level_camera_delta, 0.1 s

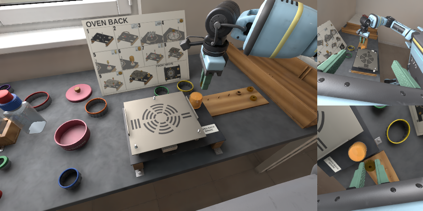R 162 352 414, 0 100 0, 3 0 100, 24. L -296 64 234, 92 33 24, 25 0 -97, 110. Base. Head -14 49. Camera 1283, 0 75 66, 100 0 0

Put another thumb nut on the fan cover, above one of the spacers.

R464499493500482501476 L500499500 B500500500
